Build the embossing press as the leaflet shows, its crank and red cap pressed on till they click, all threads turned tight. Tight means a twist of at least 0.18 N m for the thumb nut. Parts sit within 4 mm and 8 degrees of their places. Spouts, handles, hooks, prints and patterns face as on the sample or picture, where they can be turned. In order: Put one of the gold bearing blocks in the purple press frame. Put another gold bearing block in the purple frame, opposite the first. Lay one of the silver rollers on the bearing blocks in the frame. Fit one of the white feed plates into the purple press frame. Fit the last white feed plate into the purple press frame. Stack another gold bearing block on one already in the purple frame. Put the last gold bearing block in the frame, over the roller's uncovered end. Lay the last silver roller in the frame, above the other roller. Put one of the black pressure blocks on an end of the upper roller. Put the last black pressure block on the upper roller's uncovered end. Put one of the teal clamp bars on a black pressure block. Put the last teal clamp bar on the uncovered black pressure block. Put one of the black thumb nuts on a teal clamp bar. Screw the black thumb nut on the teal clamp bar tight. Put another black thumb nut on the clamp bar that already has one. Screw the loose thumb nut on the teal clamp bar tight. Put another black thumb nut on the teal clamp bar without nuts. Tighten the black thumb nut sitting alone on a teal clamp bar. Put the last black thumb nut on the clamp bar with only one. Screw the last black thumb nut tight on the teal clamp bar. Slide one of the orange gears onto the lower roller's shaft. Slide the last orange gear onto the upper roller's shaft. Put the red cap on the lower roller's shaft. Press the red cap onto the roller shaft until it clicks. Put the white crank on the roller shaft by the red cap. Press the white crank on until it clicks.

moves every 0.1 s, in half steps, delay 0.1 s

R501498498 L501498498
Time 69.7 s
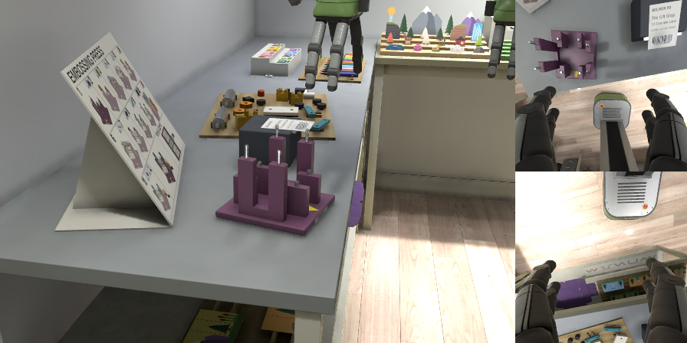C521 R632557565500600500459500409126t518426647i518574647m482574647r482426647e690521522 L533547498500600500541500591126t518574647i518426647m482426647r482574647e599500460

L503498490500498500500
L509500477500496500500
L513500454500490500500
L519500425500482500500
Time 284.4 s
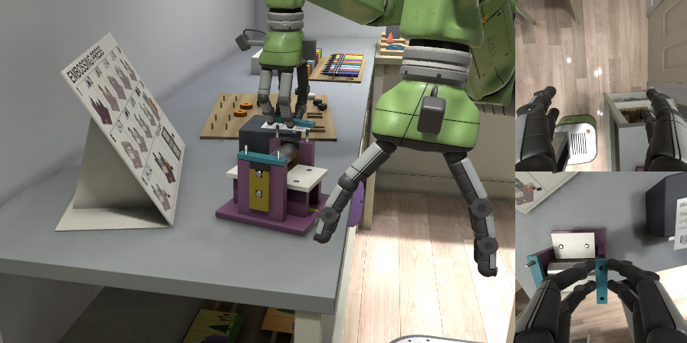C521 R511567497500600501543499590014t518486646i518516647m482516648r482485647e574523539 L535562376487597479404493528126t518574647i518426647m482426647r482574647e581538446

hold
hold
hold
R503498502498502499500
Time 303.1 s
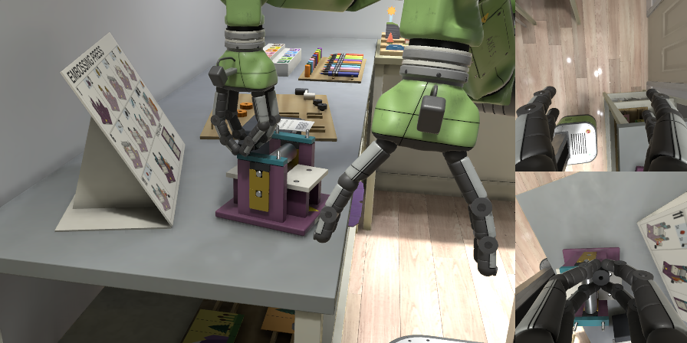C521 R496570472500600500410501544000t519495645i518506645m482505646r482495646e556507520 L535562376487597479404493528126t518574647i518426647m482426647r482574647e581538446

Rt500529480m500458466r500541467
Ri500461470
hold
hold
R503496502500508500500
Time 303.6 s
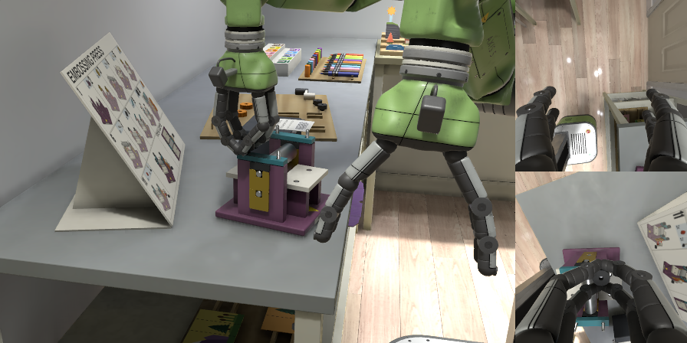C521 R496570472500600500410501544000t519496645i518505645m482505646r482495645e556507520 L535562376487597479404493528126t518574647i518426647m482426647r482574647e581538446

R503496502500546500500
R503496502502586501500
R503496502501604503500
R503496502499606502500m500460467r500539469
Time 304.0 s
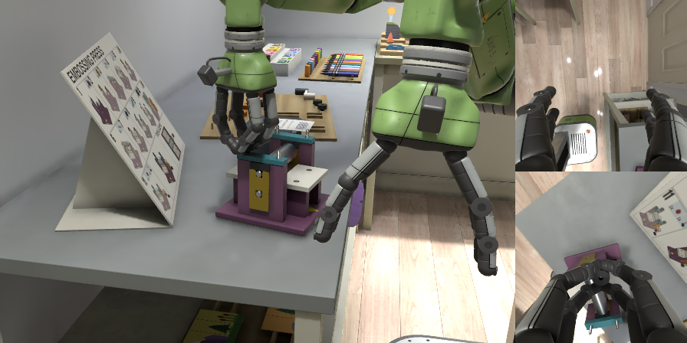C521 R496570472500600500438500578000t519496645i518505645m482504645r482496645e556510520 L535562376487597479404493528126t518574647i518426647m482426647r482574647e581538446

R503496502500608500500
R503496502500610500500m500459467
R503496502500608500500
R503496502500608500500t499527481
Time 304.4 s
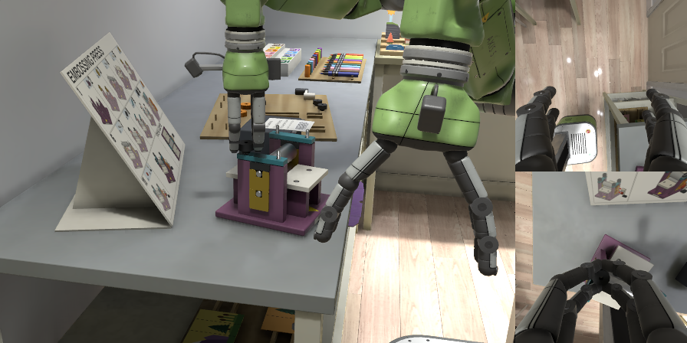C521 R496570472500600500514500599000t519496645i518505645m482504646r482497645e556512520 L535562376487597479404493528126t518574647i518426647m482426647r482574647e581538446

R503496502500608500500
R503496502500608500500
R503496502500608500500
R503496502502608501500
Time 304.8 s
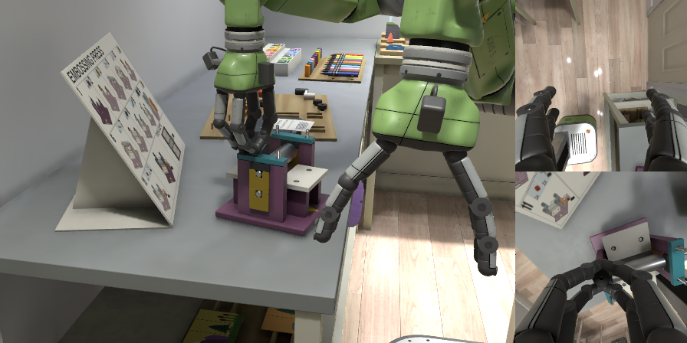C521 R496570471501600500587500549000t519496645i518505645m482505646r482498644e556514520 L535562376487597479404493528126t518574647i518426647m482426647r482574647e581538446

R503496502502608501500m500458466
R503496502499608502500
R503496502499608502500
R505496503500608500500r500537470
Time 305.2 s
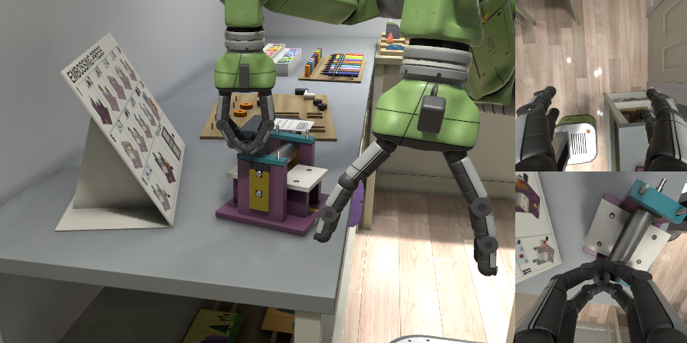C521 R495570472500600500595500470000t519496645i518505645m482505647r482498644e556516520 L535562376487597479404493528126t518574647i518426647m482426647r482574647e581538446

R503496502500610500500m500458465
R503496502500608500500
R503496502500608500500
R503496502500608500500
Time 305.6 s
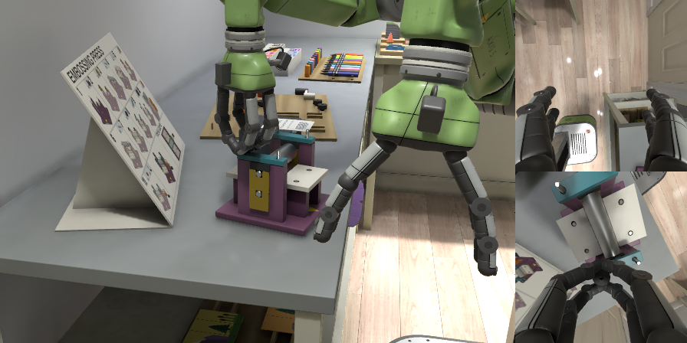C521 R496570472500600500543500410000t519496645i518505645m482505647r482499644e556516519 L535562376487597479404493528126t518574647i518426647m482426647r482574647e581538446

R503496502500608500500
R503496502500610500500
R503496502500610500500
R503496502499608502500
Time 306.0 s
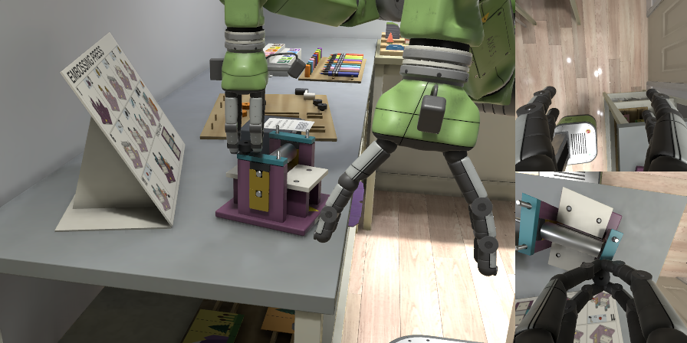C521 R496570472500600500473501404000t519496645i518505645m482505647r482499644e556516519 L535562376487597479404493528126t518574647i518426647m482426647r482574647e581538446

R503496502499608502500
R503496502500608500500
R503496502500608500500
R503496502500602500500
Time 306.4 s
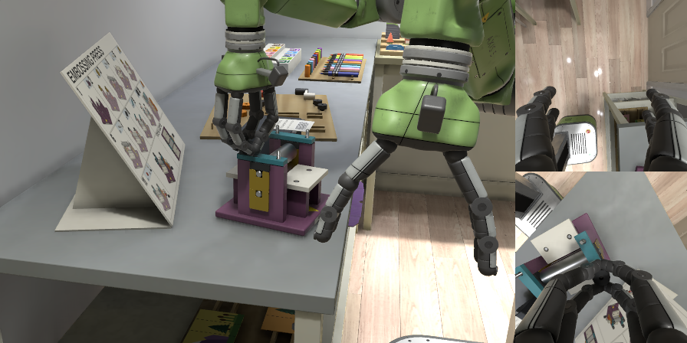C521 R496570472500600500407500463000t519496645i518505645m482506647r482499644e556516519 L535562376487597479404493528126t518574647i518426647m482426647r482574647e581538446

R503496502500564500500
Rr500536471
hold
R503494502499500502500
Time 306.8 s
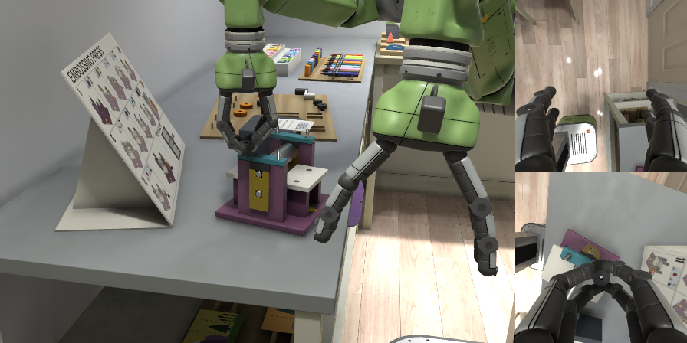C521 R496571472501600500400501491000t519496645i518505645m482506647r482499643e556516519 L535562376487597479404493528126t518574647i518426647m482426647r482574647e581538446

hold
hold
Rr500536472
Rt500520487i500470480m500466475r500527481
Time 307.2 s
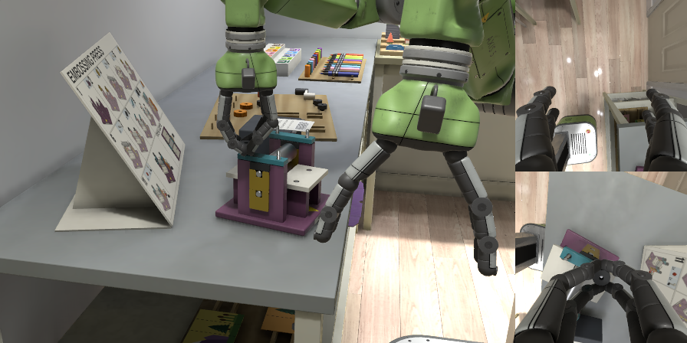C521 R496570472500600500400500491000t519496645i518505645m482507648r482499643e556517520 L535562376487597479404493528126t518574647i518426647m482426647r482574647e581538446

Rt500505497i500490494m500487491r500507496
Rt500493501i500505501m500503498r500491502
Rt500492502i500507502m500507500r500489503
R503496502r500489503
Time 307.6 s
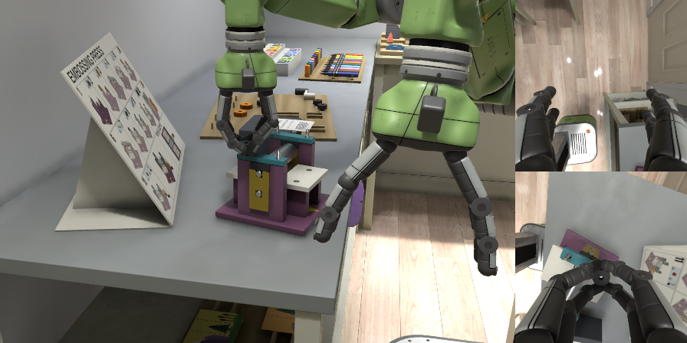C521 R495570472500600500400500491002t519491646i518508645m482507645r482494645e556517520 L535562376487597479404493528126t518574647i518426647m482426647r482574647e581538446

Ri500505502m500507502r500491503
Ri500502500m500503500
R505498503500492500500m500501500r500498500
R503498502500456500500m500499500r500501500
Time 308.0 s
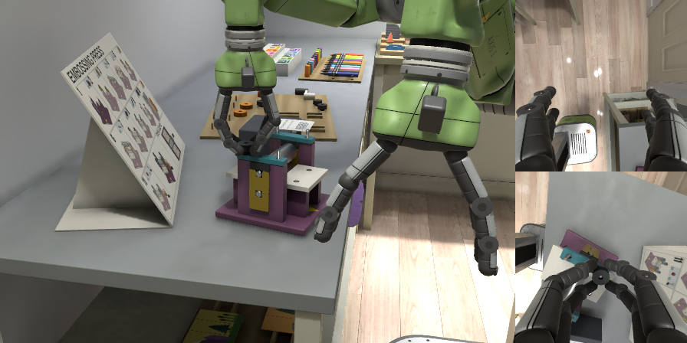C521 R496570471500600500401500490009t519487647i518512647m482513647r482486647e556517519 L535562376487597479404493528126t518574647i518426647m482426647r482574647e581538446

R502498504500416500500r500502499
R504498505500396500500
R505500503500394500500
R503498502500394500500
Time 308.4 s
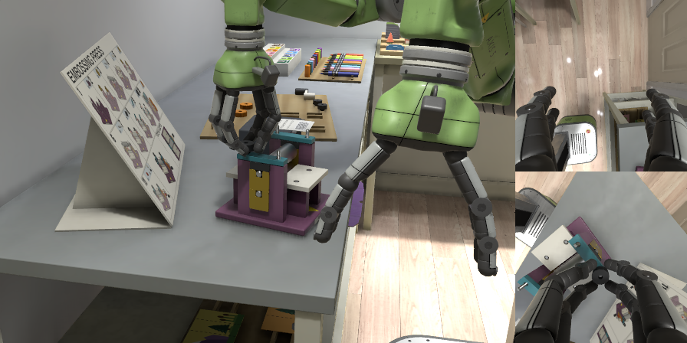C521 R496570472500600500432500427009t519487647i518512646m482512647r482487647e556516520 L535562376487597479404493528126t518574647i518426647m482426647r482574647e581538446

R503498502500392500500
R503498502500392500500
R505498503500394500500
R505498503500394500500
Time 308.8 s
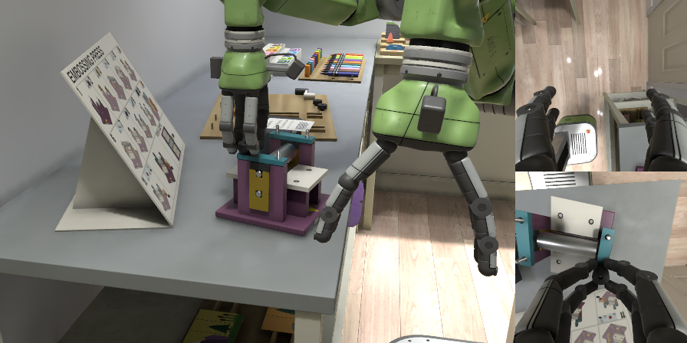C521 R496570471500600500506500400009t519487647i518512646m482512647r482487646e556515519 L535562376487597479404493528126t518574647i518426647m482426647r482574647e581538446

R505498503500394500500
R503496502500392500500
R503498502500392500500
R503498502499394502500e500502500
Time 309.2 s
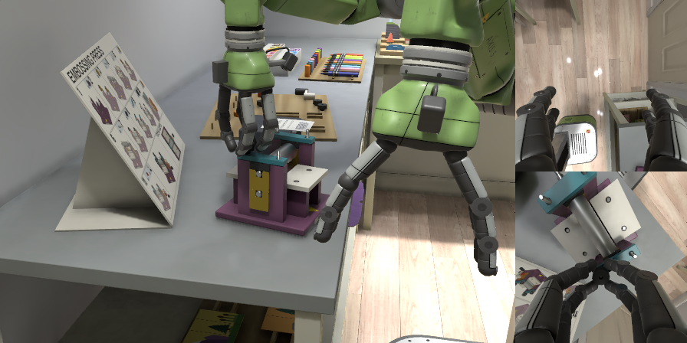C521 R496570471500600500576500436009t519487647i518512646m482512647r482487646e556514519 L535562376487597479404493528126t518574647i518426647m482426647r482574647e581538446

R504498505500394500500
R502498504500392500500
R503498502500394500500
R505498503500394500500
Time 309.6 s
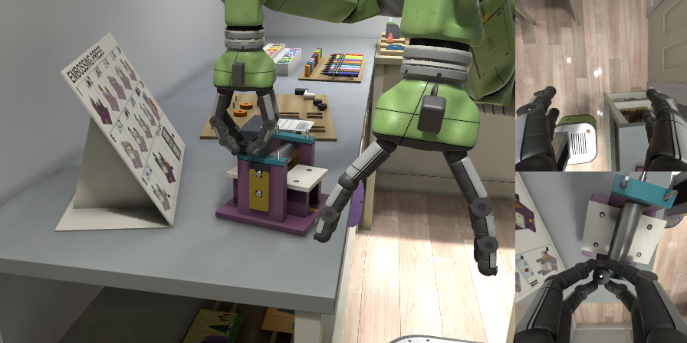C521 R495570472500600500600500501009t519487647i518512646m482512647r482487646e556513519 L535562376487597479404493528126t518574647i518426647m482426647r482574647e581538446

R503498502499394502500
R503498502499392502500
R505498503500394500500
R503496502500394500500
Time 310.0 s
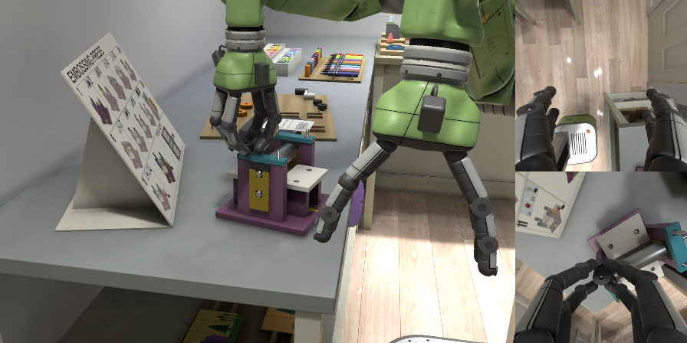C521 R496570472500600500569500573009t519487647i518512646m482512647r482487646e556512520 L535562376487597479404493528126t518574647i518426647m482426647r482574647e581538446

R502498504500394500500
R503498502500394500500
R503498502500394500500
R503496502500392500500
